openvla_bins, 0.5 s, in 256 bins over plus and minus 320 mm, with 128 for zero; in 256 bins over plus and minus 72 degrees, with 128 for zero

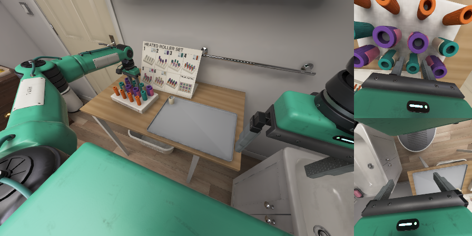R 179 71 216, -1 63 78, -92 -30 24, 110. L -288 -231 811, 1 63 78, -87 -38 32, 47. Camera 560, 0 -63 -77

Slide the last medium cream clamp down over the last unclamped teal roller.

128 128 128 128 128 128 255 135 117 110 128 128 127 109
